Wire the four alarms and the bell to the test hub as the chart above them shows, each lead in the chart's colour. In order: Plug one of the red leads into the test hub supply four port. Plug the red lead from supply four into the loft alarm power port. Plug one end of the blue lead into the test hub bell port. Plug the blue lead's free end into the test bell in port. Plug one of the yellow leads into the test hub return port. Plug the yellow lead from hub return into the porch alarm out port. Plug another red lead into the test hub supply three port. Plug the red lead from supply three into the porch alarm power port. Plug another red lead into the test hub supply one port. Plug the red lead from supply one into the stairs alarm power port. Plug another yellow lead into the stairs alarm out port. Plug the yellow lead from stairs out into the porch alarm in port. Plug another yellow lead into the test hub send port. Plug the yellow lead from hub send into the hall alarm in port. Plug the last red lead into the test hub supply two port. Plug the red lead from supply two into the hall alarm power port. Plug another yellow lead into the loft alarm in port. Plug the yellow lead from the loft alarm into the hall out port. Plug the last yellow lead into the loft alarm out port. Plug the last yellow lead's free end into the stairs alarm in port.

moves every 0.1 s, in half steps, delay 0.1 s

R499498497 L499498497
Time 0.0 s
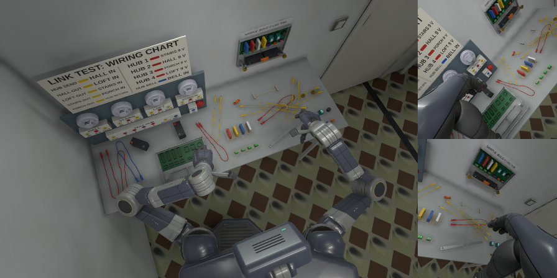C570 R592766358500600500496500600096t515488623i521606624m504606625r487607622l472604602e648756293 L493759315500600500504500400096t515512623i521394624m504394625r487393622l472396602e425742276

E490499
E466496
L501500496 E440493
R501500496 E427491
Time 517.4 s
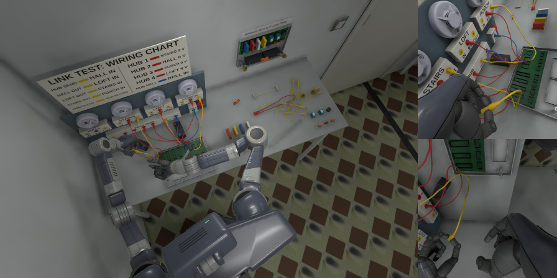C570 R424799327403500525493597475016t515525624i515569625m506544574r490540566l478539560e545764345 L400811347513597478466483408001t518466607i519445608m507455563r490457556l478458551e405782266

hold
hold
R501500496 L502500494
hold
hold
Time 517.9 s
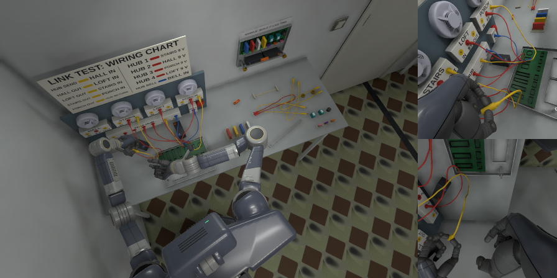C570 R424799327403500525494597475016t515525624i515569625m506544574r490540566l478539560e545764345 L400812347513597478466483408001t518466607i519445608m507455563r490457556l478458551e405782265

R500498497 L500498497
hold
R500500497
R492504501
R481512509502502501500
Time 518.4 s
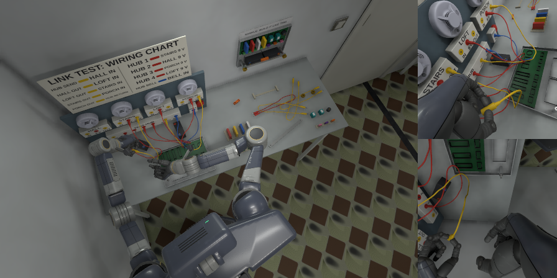C570 R424799327403500525494597475016t515525624i515569625m506544574r490540566l478539560e545764345 L400812347513597478466483408001t518466607i519445608m507455563r490457556l478458551e405782266

R464522519502504501500
R453530528502506501500
R452530532500508500500
R460526535500506500500
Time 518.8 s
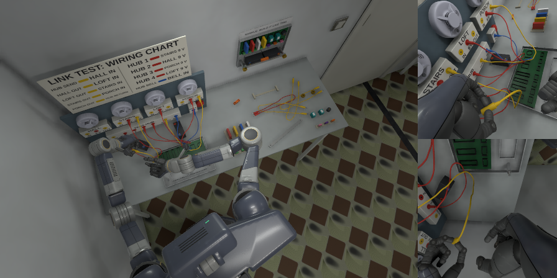C570 R416805332404499528492597476016t515525624i515569625m506544574r490540566l478539560e536769345 L400812347513597478466483408001t518466607i519445608m507455563r490457556l478458551e405782266

R473518537
R485512538
R487506532
R485504521
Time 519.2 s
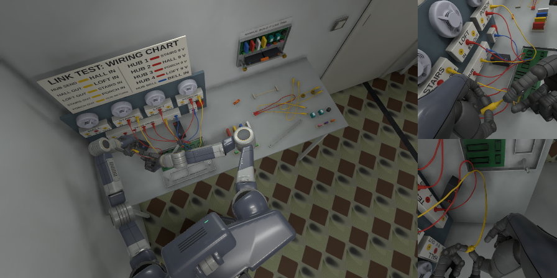C570 R410809341405499530491597476016t515525624i515569625m506544574r490540566l478539560e532767346 L400812347513597478466483408001t518466607i519445608m507455563r490457556l478458551e405782266

R485500511
R489498502
hold
R500498497
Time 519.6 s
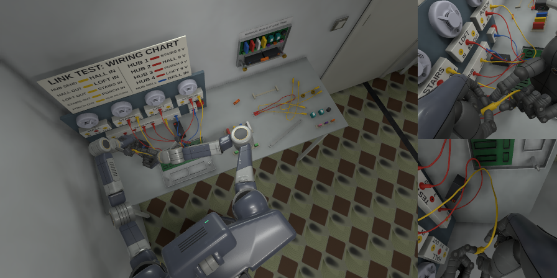C570 R407809344405499530492597476016t515525624i515569625m506544574r490540566l478539560e530766346 L400812347513597478466483408001t518466607i519445608m507455563r490457556l478458551e405782266

hold
hold
R503500500t500503500i500498500
Rt500504500i500497500
Rt500504500
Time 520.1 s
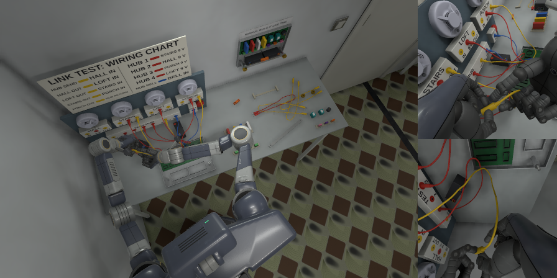C570 R407809344405499530492597476013t515527624i516567625m506544574r490540566l478539560e530766346 L400812347513597478466483408001t518466607i519445608m507455563r490457556l478458551e405782266

Rt500504500i500496500
Rt500503500
Rt500503500i500496500
Rt500503500i500496500
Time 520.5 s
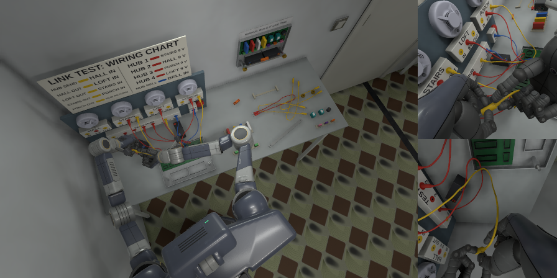C570 R407809344405499530492597476007t516531624i516563625m506544574r490540566l478539560e530766346 L400812347513597478466483408001t518466607i519445608m507455563r490457556l478458551e405782266

Rt499503500i500496500
Rt499503500i500496500
Rt499504500i500496500
Rt500504500i500496500
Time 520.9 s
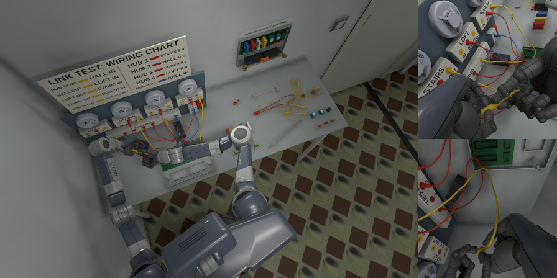C570 R407809344405499530492597476001t515535624i516559625m506544574r490540566l478539560e530766346 L400812347513597478466483408001t518466607i519445608m507455563r490457556l478458551e405782266

Rt500504500i500496500
Rt500504500i500495500
Rt501500500i500499500 Lt500491496i502511492
Rt501506498i501494498m500500499r500500499l501500499 Lt500497499i501504498
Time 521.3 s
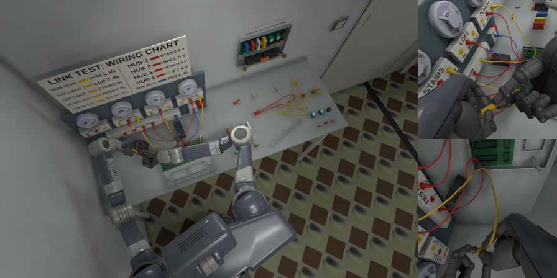C570 R407809344405499530492597476000t515537625i516556626m506544574r490540566l478539560e530766346 L400812347513597478466483408001t518466607i519445608m507455563r490457556l478458551e405782266

Rt501510497i502490496m500500497r500500497l501500497 Lt500501500i499499500
Lt500503500i497498500
Rt501506498i501494498m500500497r500500497l501500497 Lt500504501i499497500
Rt500505499i500495499m500500497r500500497l500500498 Lt500505501i499496500
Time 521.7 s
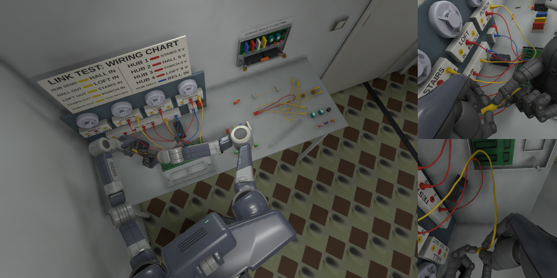C570 R407809344405499530492597476000t515538624i517555625m506544571r490540563l479539557e530766346 L400812347513597478466483408005t518468607i518443608m507455563r490457556l478458551e405782266

Rm500500497l500501498 Lt500508500i499490499m500501505r500502504l501502502
Rr500501498 Lt500505500m500500506r500501503l501503503
Ri501494498 Lt500501499m500500506r500502507l501502506
Lm499500506r500500504
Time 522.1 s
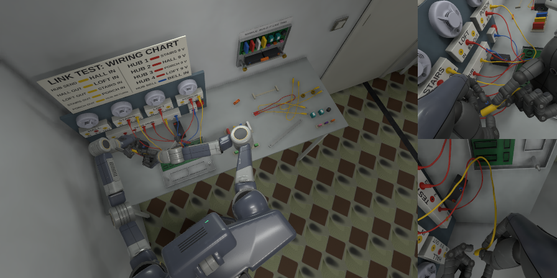C570 R407809344405499530492597476000t515538625i516555626m506544568r490541561l479540555e530766346 L400812347513597478466483408016t517475607i517434607m507455569r490459560l479461554e405782266

Lr500500503l500500503
L497492498m500501504r500500502l500500502
L490484500r500500502
L480466503r500500502l501500502
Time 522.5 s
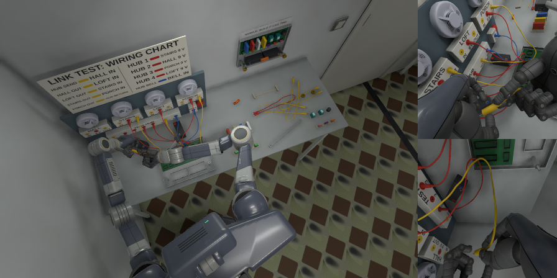C570 R407809344405499530492597476000t515538625i516555626m506544568r490541561l479540555e530766346 L398810347513597478466483408014t518473607i517433607m506457574r490459564l478461558e404780266

R504498498502502501500 L479448505502500501500
R516500505500508500500 L496430502504504505500r500501501
R532502513500514500500 L522422496503508510500r500501501
R556502525500524500500 L549436491505512514500e501490506
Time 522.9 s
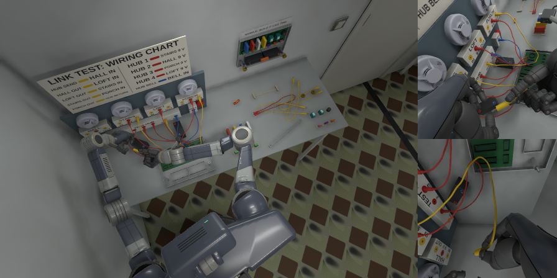C570 R410810346406499535490597476000t515538625i516555626m506544568r490541561l479540555e533769345 L397796348509597479463484408014t518473607i517433607m507457574r490459565l479461559e404772269

R579504537500534500500 L567462489507516515500
R590504546500540500500 L571512487507516515500
R591504548500542500500 L565548488505514514500
R590506550500542500500t501507498i501493498 L547554490503510510500
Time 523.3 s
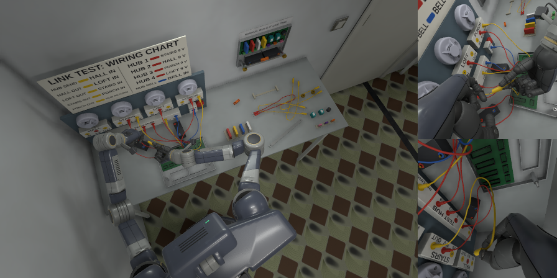C570 R427811355418499557485597479000t515538625i516555626m506544568r490541561l479540555e544777342 L410795346497599483456484412014t518473607i517433607m507457574r490460566l479461559e405777268

R588506549498542499500m500500499r500501499l500501499 L530538492503508507500
R589506547498542499500t501508497i501492497m500500498r500501498 L514520495
R591504548500542500500t501509497i501491497m500500497l500501498
R590506550500542500500t501508497r500501498
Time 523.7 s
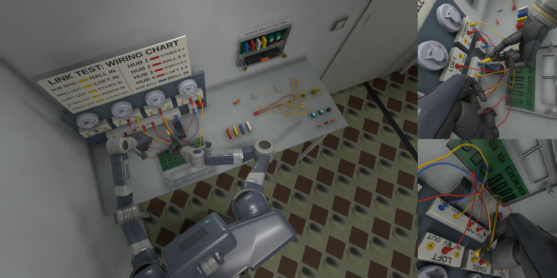C570 R450812369443500582479597485000t515538624i516555626m506544566r490542559l478541554e558786335 L415802346492598485453483414014t518473607i517433607m507457574r490460566l479461559e407785266

R584506551500540500500t501509497m500501498
R568506552500534500500r500501498l500500499e516518482
R546506556498528499500t501508498
R515508561498518499500t501506498i501494498r499500500
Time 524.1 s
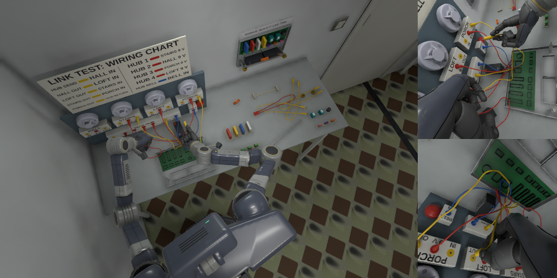C570 R465814380464501593476596490000t515538624i516555626m506545565r490543557l478541552e563789332 L415802346492598485453483414014t518473607i517433607m507457574r490460566l479461559e407785266

R490508562m500499502r500499502l501500501
R478508561l501499502
R478506558m500499502r500499502
R482504542t501507498i501493498
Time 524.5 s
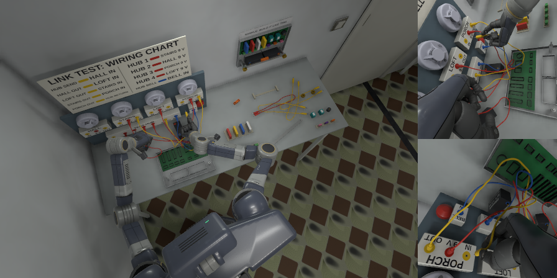C570 R464816395469501595475596491000t515538624i516555626m506544566r490542559l479540553e559787334 L415802346492598485453483414014t518473607i517433607m507457574r490460566l479461559e407785266

R490502525t501508498i501492498
R496500509t501507498i501493498m500500499r500500499
Rt501506499i501494498m500501500
Rm500500501r500500501
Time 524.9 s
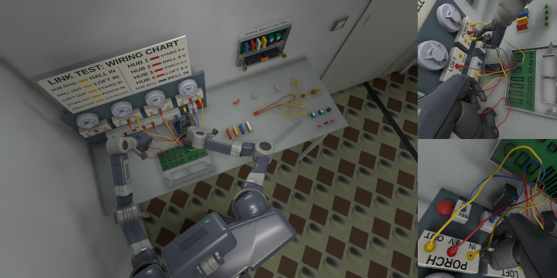C570 R462817400469501595475596490000t515538625i516554626m506544566r490541559l479540554e555786336 L415802346492598485453483414014t518473607i517433607m507457574r490460566l479461559e407785266

R500498497r500500501
Rl500500501
hold
R500498500
R501500506
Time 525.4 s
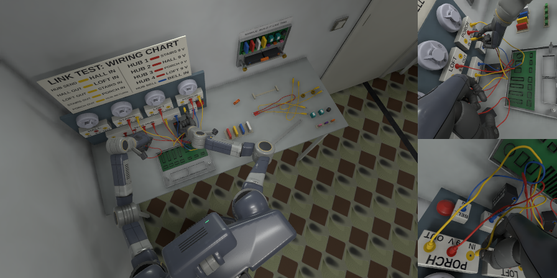C570 R462817401469501595475596490000t515538625i516555626m506544568r490542560l478540555e555786336 L415802346492598485453483414014t518473607i517433607m507457574r490460566l479461559e407785266

R499500512
R495500516499500502500
R494498515497498500500
R496498512
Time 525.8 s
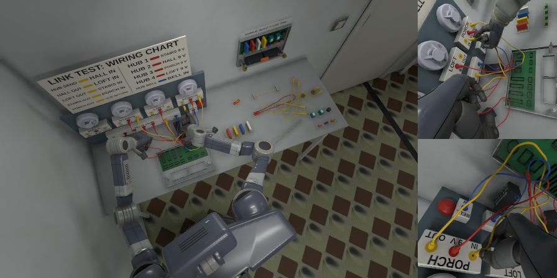C570 R461817404469502595475596490000t515538625i516555626m506544568r490542560l478540555e554785337 L415802346492598485453483414014t518473607i517433607m507457574r490460566l479461559e407785266

R496498509
R497498508
R496498505
R498498503
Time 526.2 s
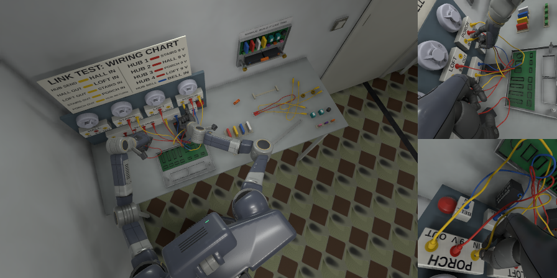C570 R460817407468503595475596489000t515538625i516555626m506544568r490542560l478540555e553784338 L415802346492598485453483414014t518473607i517433607m507457574r490460566l479461559e407785266

hold
hold
hold
hold
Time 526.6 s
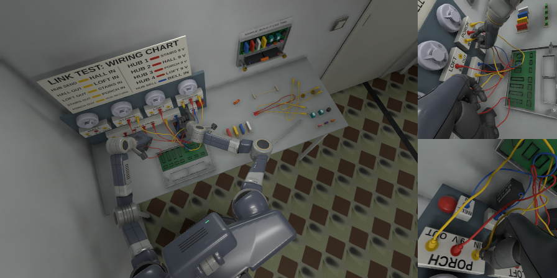C570 R460817407468503595475596489000t515538625i516555626m506544568r490542560l478540555e553784338 L415802346492598485453483414014t518473607i517433607m507457574r490460566l479461559e407785266

hold
hold
hold
hold
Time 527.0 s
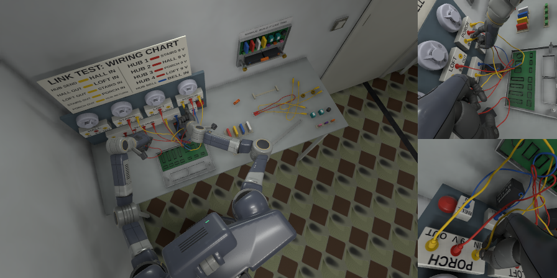C570 R460817407468503595475596489000t515538625i516555626m506544568r490542560l478540555e553784338 L415802346492598485453483414014t518473607i517433607m507457574r490460566l479461559e407785266

hold
hold
hold
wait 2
R497498500
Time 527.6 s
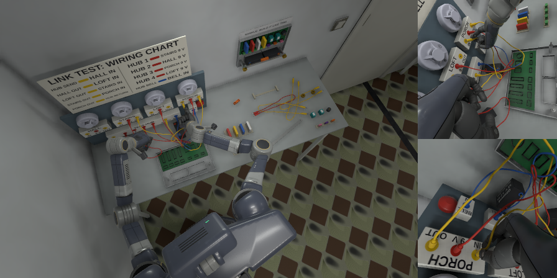C570 R460817407468503595475596489000t515538625i516555626m506544568r490542560l478540555e553784338 L415802346492598485453483414014t518473607i517433607m507457574r490460566l479461559e407785266

R496498505
R495496511
R494496515
R494498518t501508498i501492498
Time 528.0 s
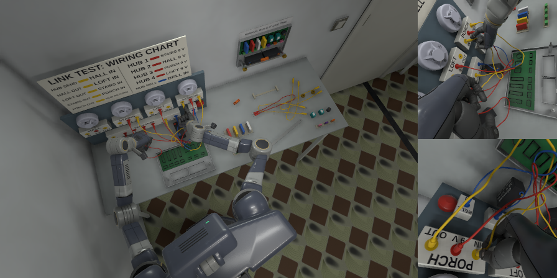C570 R459817408468503595475596489000t515538625i516555626m506544568r490542560l478540555e552784338 L415802345492599485453483414014t518473607i517433607m507457574r490460566l479461559e407785266

R494498518t501508497m500500499r500500499l500501499
R494496518t501509497i502491497m500500498r500500498
R494496518t501509497l500501498
Rt501510497i501490496m500501498r500501498
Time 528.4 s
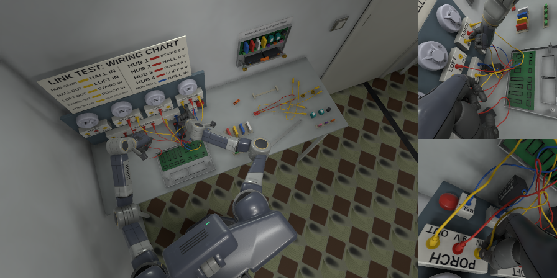C570 R459817410468503595475596489000t515539625i517553626m506544566r490542559l478541554e550783339 L415802345492599485453483414014t518473607i517433607m507457574r490460566l479461559e407785266

Ri501491497
Rl501500499
hold
R496498512
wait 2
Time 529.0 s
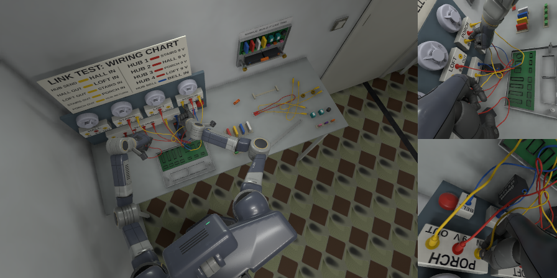C570 R459817411468503595475596489000t514539625i517553626m506545565r490542558l479541552e550783339 L415802345492599485453483414014t518473607i517433607m507457574r490460566l479461559e407785266

R500498503
R502498494m500500499r499500499
R501500491
R503498490
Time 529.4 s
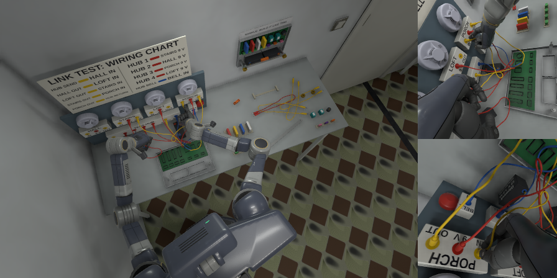C570 R459817410468503595475596489000t514539625i517553626m506545564r490542557l479541552e551783339 L415802346492598485453483414014t518473607i517433607m507457574r490460566l479461559e407785266

hold
Rt501507498i501495498
Ri501495498m500500501r500500501
Ri500496499l500500501
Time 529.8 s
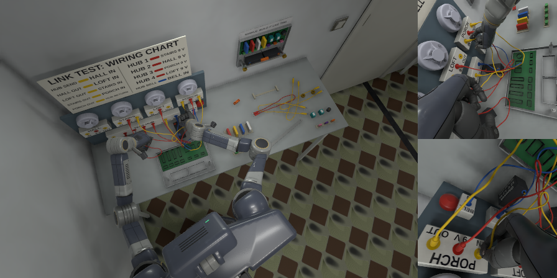C570 R459817410468503595475596489000t515541624i517551625m506545564r490542557l478541552e551783339 L415802346492598485453483414014t518473607i517433607m507457574r490460566l479461559e407785266

Rt500504499i500497499m500499502r500500502
Rt500499500i499501500m500499503l500500502
Rt500490500i499511500m500500506r500499505
Rt500485500i498517500m500499507r500500504l501498504 L501498496
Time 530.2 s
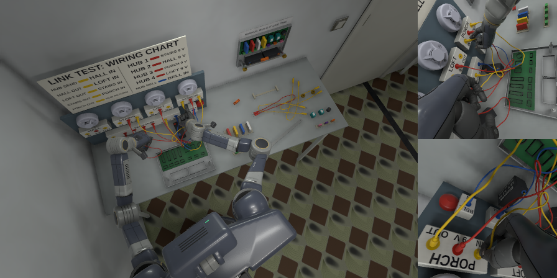C570 R459817410468503595475596489000t515539624i516553625m506544568r490542560l478541554e551783339 L415802346492598485453483414014t518473607i517433607m507457574r490460566l479461559e407785266

Rt500486500i499517500m500500506r500498506l500499503
Ri499513499
Ri500508499l500500502
Ri499504500m500500501
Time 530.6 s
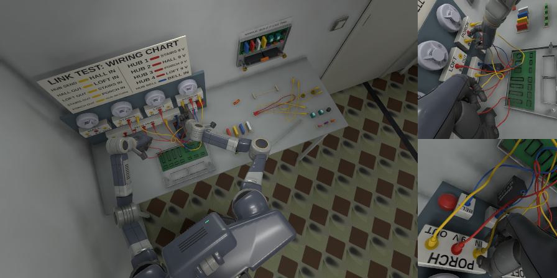C570 R459817409468503595475596489017t515526624i515571624m506544574r490540565l478540557e551783339 L415802346492598485453483414014t518473607i517433607m507457574r490460566l479461559e407785266

R501498496
R504498488l501500501
R505498476i500498500
R508494461i500497500l501500501
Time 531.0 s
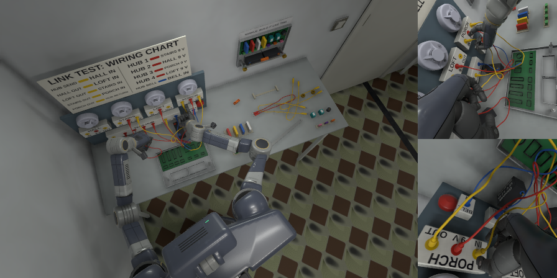C570 R459817407468503595475596489018t515525624i515573625m506543574r490540566l479540559e552784338 L415802346492598485453483414014t518473607i517433607m507457574r490460566l479461559e407785266

R512490447i500497500
R512484432i500497500
R514478423500496500500
R519476422503482500500
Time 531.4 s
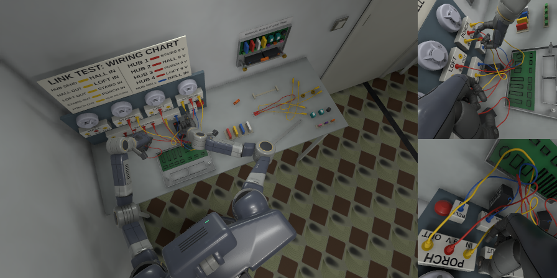C570 R462814393467503594475596489017t515525624i515570625m506543574r490540566l479540559e558786335 L415802346492598485453483414014t518473607i517433607m507457574r490460566l479461559e407785266

R527480426503468500500
R534486433503454500500
R534490443503448502500
R528492458503456502500
